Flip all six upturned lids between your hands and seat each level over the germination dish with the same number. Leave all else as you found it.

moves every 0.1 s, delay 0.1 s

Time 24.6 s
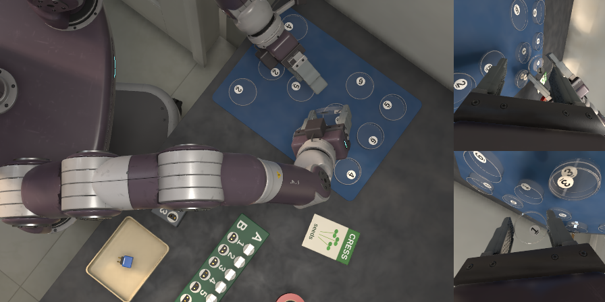C583 R550816308529568567412547490057e485729266 L539814324565557449528420446073e470719355

R506499501488477479500 L492504532517506492500
R500499500487469473500 L493504533516506493500
R499499500486464468500 L493504533517506493500
R500499500486462466500 L493504533517506493500
R499499500486461465500 L492504531517506494500
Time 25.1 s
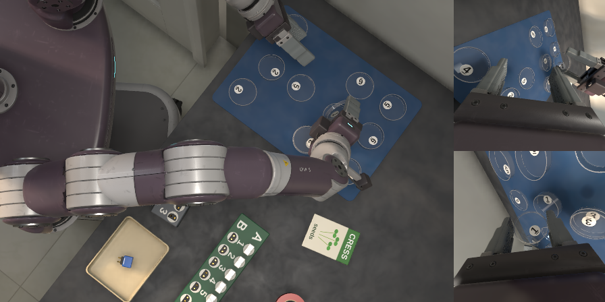C583 R555817309528572563455568442057e486731268 L536817342568561460509439421073e466718362

R499499500485461465500 L493504528517506495500
R499499499485461465500 L495503524518506495500
R499499499485461466500 L496502518518506495500
R498500499485460466500 L497502513518507495500
R499499500486462467500 L498501507519511494500
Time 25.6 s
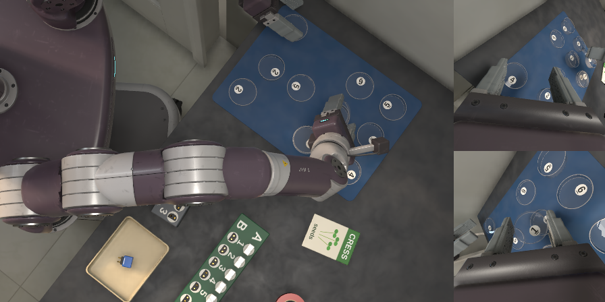C583 R555817309528572563550545426057e486732268 L533819356571565472493468406073e462719366

R499498500487466470500 L499499503523517493500
R499499500491476478500 L499498500519516494500
R499499500496489490500 L499499499509508497500
hold
L499499500500500500500
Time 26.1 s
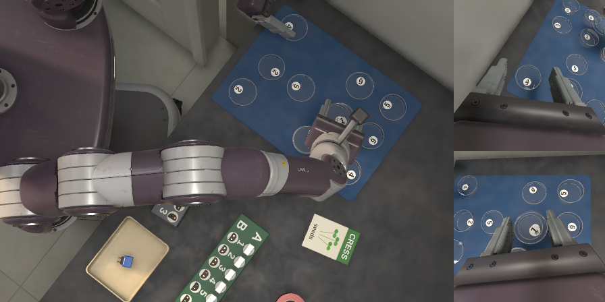C583 R555817309528572563591499460057e485732268 L532819358571566477469500405073e459720365

hold
hold
R498507503 L501506498
R497514507501500500500 L503512496
R498516506 L503514496
